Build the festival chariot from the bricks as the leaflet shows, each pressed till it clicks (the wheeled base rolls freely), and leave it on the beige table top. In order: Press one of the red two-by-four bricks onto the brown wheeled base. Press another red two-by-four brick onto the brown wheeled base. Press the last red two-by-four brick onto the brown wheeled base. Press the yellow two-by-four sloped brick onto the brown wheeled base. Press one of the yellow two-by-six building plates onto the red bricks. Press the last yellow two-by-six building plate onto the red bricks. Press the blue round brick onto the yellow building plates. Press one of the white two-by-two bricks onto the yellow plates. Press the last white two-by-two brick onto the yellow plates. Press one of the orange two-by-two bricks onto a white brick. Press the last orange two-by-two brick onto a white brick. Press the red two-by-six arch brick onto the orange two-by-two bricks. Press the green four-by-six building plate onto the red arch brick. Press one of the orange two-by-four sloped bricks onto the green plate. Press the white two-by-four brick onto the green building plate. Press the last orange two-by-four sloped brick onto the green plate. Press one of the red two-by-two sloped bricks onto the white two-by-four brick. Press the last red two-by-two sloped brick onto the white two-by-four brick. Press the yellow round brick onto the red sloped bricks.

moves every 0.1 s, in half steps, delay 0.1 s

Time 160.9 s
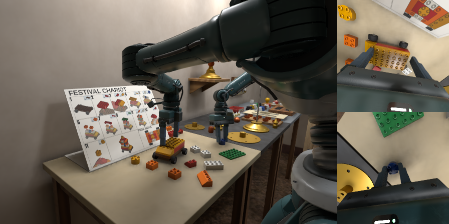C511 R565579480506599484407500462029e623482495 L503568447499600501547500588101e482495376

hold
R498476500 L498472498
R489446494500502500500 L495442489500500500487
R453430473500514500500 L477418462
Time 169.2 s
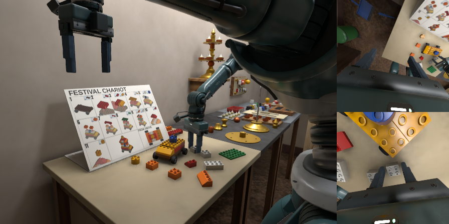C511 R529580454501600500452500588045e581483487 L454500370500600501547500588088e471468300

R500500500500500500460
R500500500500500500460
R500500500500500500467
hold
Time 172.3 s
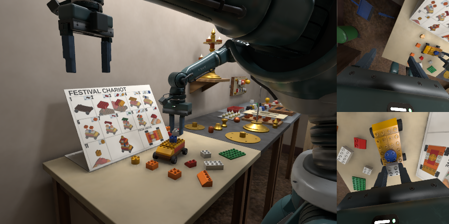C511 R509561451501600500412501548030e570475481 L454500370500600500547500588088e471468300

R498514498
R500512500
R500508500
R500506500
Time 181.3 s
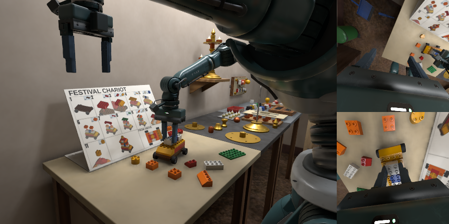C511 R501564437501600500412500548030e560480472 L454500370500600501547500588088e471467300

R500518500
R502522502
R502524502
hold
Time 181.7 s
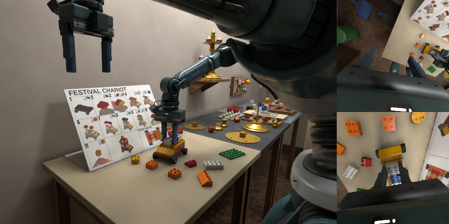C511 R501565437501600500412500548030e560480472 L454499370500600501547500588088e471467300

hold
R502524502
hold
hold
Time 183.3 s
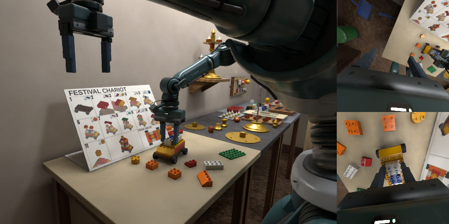C511 R501565437501600499412501548043e560479472 L454500370500600500547500588088e471467300

R475460464502506500500
R455478431502512500503
R445506415502518500500
R447530418500520502500
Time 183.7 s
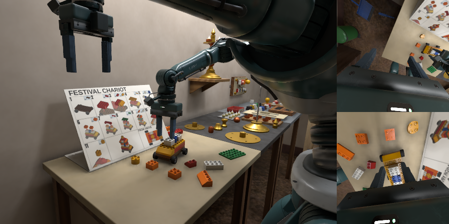C511 R496558430501600500415501552046e555476467 L454500370500600500547500588088e471467300

R462544440500512502500
R478548467500506502500
R492536487
R498520498500500500500
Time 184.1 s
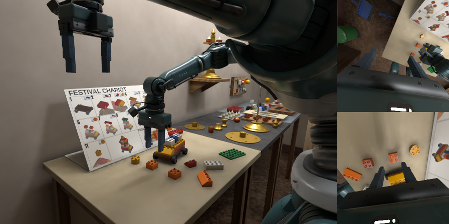C511 R488566417500600500420500560046e547484454 L454500370500600500547500588088e471467300

R500510500
hold
hold
hold
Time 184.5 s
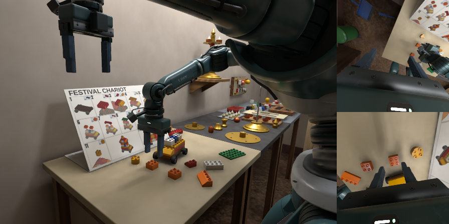C511 R488569416501600500420500560046e547486453 L454500370500600501547500588088e471467300

R496522501
R492544501500502500500
R494552499
R496546499
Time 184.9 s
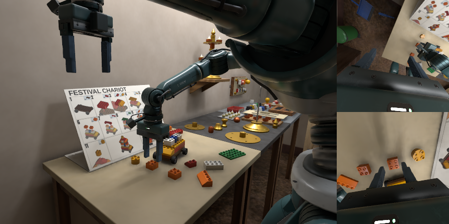C511 R487575416501600500421501561046e546489451 L454500370500600500547500588088e471468300

R500530500
hold
hold
R500500500500500502460
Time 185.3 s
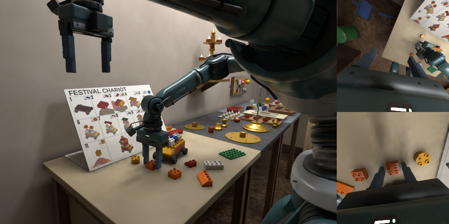C511 R487580416501600500421500561046e546493449 L454500370500600500547500588088e471467300

R500500500500500500460
R500500500500502500460
R500500498500502500463
R500500500500500500500
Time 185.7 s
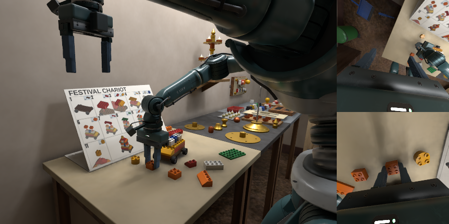C511 R487580416500600500421500562031e546493449 L454500370500600501547500588088e471468300

hold
hold
hold
R500476500
R503448505
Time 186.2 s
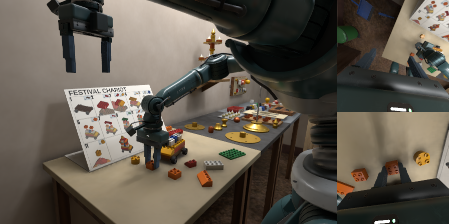C511 R487580416500600500421500561030e546493449 L454500370500600501547500588088e471468300

R515422524500494500500
R532410545500488500500
R545410565500484500500
R554424576500482498500
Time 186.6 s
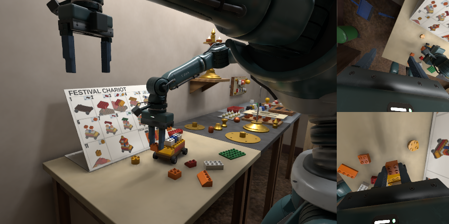C511 R491562423499600500418499557030e549482458 L454500370500600501547499588088e471468300

R552452572500486498500
R544480561500492498500
R525506534
R508520511e505502505
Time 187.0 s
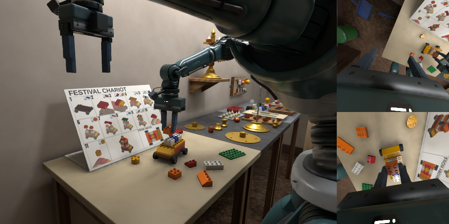C511 R501554437500600500413500549030e561473473 L454500370500600501547500588088e471468300

R500522502
R498512500
R500506500
hold
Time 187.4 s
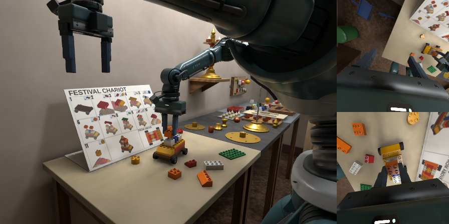C511 R502557437500600501413500549030e561474473 L454500370500600500547500588088e471468300

hold
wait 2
R500502500498498500500
R498506500496498499500
R498508500
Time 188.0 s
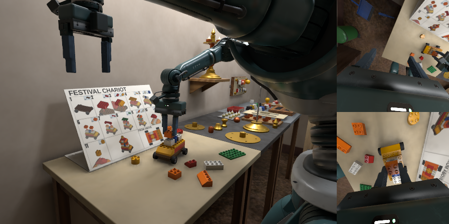C511 R502558437500600500413500548030e561475473 L454500370500600501547500588088e471468300

R500510500
R500508500
R500506500
R500504500
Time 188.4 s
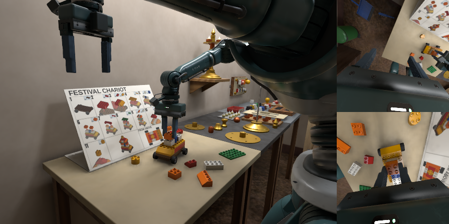C511 R501559437500600499413501549030e561476473 L454500370500600501547500588088e471468300

R500504500
hold
hold
hold
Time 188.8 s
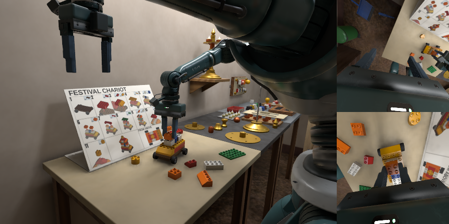C511 R501559437500600499413501549030e561476473 L454500370500600501547500588088e471468300

R502512500
R502520500
R502526500
R502530502
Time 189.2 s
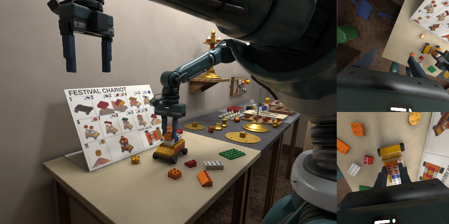C511 R501560437500600500413500549030e561477473 L454499370500600501547500588088e471468300

R502532502
hold
hold
hold
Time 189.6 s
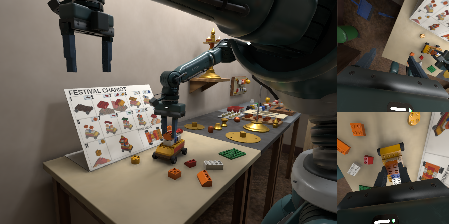C511 R501560437500600500413500549030e560477472 L454500370500600501547500588088e471468300

hold
R503536505
R503538505
R503540505
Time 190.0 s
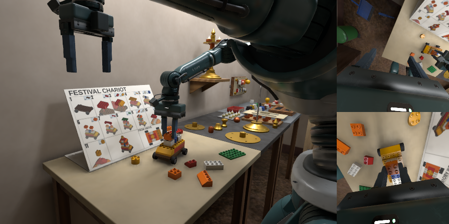C511 R501560437500600500413500549030e560477473 L454499370500600501547499588088e471468300

hold
hold
R503540505
hold
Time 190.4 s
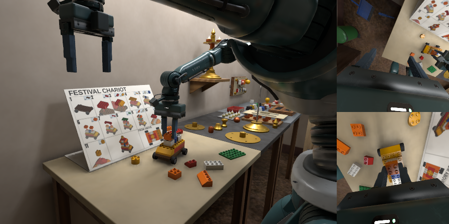C511 R501560437500600500413500549030e560477473 L454499370500600501547499588088e471468300

R503540505498498500500
hold
hold
hold
